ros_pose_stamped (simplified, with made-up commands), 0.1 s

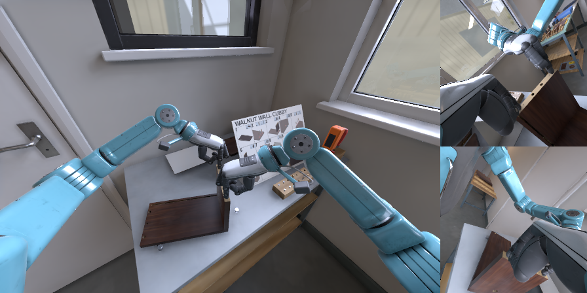R 423 92 966, -14 25 -96, -24 93 27, 0, tips 21 44 80, 17 47 124, 6 44 75. L 525 151 966, 0 -28 -96, -24 93 -28, 0, tips 21 -44 80, 18 -48 125, 6 -43 74. Base. Head 19 36. Camera 180 28 1307, 77 27 -58, 33 -95 0
right_pose: {position: {x: 0.4227, y: 0.0917, z: 0.9660}, orientation: {x: 0.130, y: -0.981, z: -0.133, w: 0.053}}
right_gripper: {position: 0.0000}
right_thumb: {thumb_x: 0.0213, thumb_y: 0.0443, thumb_z: 0.0801}
right_index: {index_x: 0.0173, index_y: 0.0473, index_z: 0.1244}
right_middle: {middle_x: 0.0057, middle_y: 0.0435, middle_z: 0.0746}
left_pose: {position: {x: 0.5247, y: 0.1514, z: 0.9659}, orientation: {x: 0.122, y: -0.982, z: 0.142, w: 0.017}}
left_gripper: {position: 0.0000}
left_thumb: {thumb_x: 0.0213, thumb_y: -0.0438, thumb_z: 0.0803}
left_index: {index_x: 0.0177, index_y: -0.0477, index_z: 0.1245}
left_middle: {middle_x: 0.0064, middle_y: -0.0433, middle_z: 0.0745}
base: {forward: 0.0000, left: 0.0000, turn_left: 0.000}
head: {pan: 0.332, tilt: 0.621}

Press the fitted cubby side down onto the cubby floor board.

right_pose: {position: {x: 0.4227, y: 0.0916, z: 0.9560}, orientation: {x: 0.131, y: -0.981, z: -0.131, w: 0.055}}
right_thumb: {thumb_x: 0.0216, thumb_y: 0.0442, thumb_z: 0.0806}
right_index: {index_x: 0.0167, index_y: 0.0475, index_z: 0.1243}
right_middle: {middle_x: 0.0059, middle_y: 0.0436, middle_z: 0.0751}
left_pose: {position: {x: 0.5246, y: 0.1515, z: 0.9549}, orientation: {x: 0.122, y: -0.983, z: 0.139, w: 0.019}}
left_thumb: {thumb_x: 0.0219, thumb_y: -0.0445, thumb_z: 0.0809}
left_index: {index_x: 0.0173, index_y: -0.0476, index_z: 0.1244}
left_middle: {middle_x: 0.0062, middle_y: -0.0432, middle_z: 0.0747}
base: {forward: -0.0001, left: 0.0002, turn_left: 0.000}
head: {pan: 0.330, tilt: 0.622}
